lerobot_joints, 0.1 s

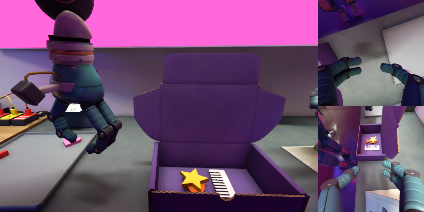R joints 62 91 -56 99 137 -67 12, 434 -293 164, 1 67 -74, 100 -1 0, 52, tips 0 -36 146, 12 33 146, -12 34 147. L joints 129 45 -129 106 -67 47 134, 454 137 93, 5 5 -100, 36 93 7, 38, tips 0 28 129, 12 -27 131, -12 -28 131. Torso joints 471. Base. Head 0 17. Camera 201 0 247, 96 0 -30, 0 -100 0
{"right_j1.pos": 62.0, "right_j2.pos": 91.2, "right_j3.pos": -56.1, "right_j4.pos": 98.7, "right_j5.pos": 136.6, "right_j6.pos": -67.0, "right_j7.pos": 12.0, "right_grip.pos": 41, "right_thumb_x.pos": 0.0, "right_thumb_y.pos": -35.6, "right_thumb_z.pos": 145.6, "right_index_x.pos": 11.5, "right_index_y.pos": 33.5, "right_index_z.pos": 146.3, "right_middle_x.pos": -11.5, "right_middle_y.pos": 33.5, "right_middle_z.pos": 146.8, "left_j1.pos": 128.8, "left_j2.pos": 45.4, "left_j3.pos": -129.1, "left_j4.pos": 105.9, "left_j5.pos": -66.9, "left_j6.pos": 47.3, "left_j7.pos": 134.4, "left_grip.pos": 30, "left_thumb_x.pos": 0.0, "left_thumb_y.pos": 28.1, "left_thumb_z.pos": 129.5, "left_index_x.pos": 11.5, "left_index_y.pos": -27.3, "left_index_z.pos": 130.7, "left_middle_x.pos": -11.5, "left_middle_y.pos": -27.6, "left_middle_z.pos": 130.7, "t1.pos": 470.6, "forward.pos": 0.0, "left.pos": 0.0, "turn_left.pos": 0.0, "pan.pos": -0.1, "tilt.pos": 17.2}

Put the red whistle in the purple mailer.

{"right_j1.pos": 62.1, "right_j2.pos": 91.2, "right_j3.pos": -56.2, "right_j4.pos": 98.7, "right_j5.pos": 136.5, "right_j6.pos": -67.1, "right_j7.pos": 12.1, "right_grip.pos": 42, "right_thumb_x.pos": 0.0, "right_thumb_y.pos": -35.9, "right_thumb_z.pos": 145.4, "right_index_x.pos": 11.5, "right_index_y.pos": 33.5, "right_index_z.pos": 146.4, "right_middle_x.pos": -11.5, "right_middle_y.pos": 33.8, "right_middle_z.pos": 146.9, "left_j1.pos": 123.1, "left_j2.pos": 55.9, "left_j3.pos": -126.2, "left_j4.pos": 104.3, "left_j5.pos": -70.7, "left_j6.pos": 51.4, "left_j7.pos": 113.8, "left_grip.pos": 31, "left_thumb_x.pos": 0.0, "left_thumb_y.pos": 28.0, "left_thumb_z.pos": 129.5, "left_index_x.pos": 11.5, "left_index_y.pos": -27.4, "left_index_z.pos": 130.6, "left_middle_x.pos": -11.5, "left_middle_y.pos": -28.1, "left_middle_z.pos": 130.8, "t1.pos": 470.7, "forward.pos": -0.1, "left.pos": -0.1, "turn_left.pos": 0.0, "pan.pos": -0.1, "tilt.pos": 17.2}
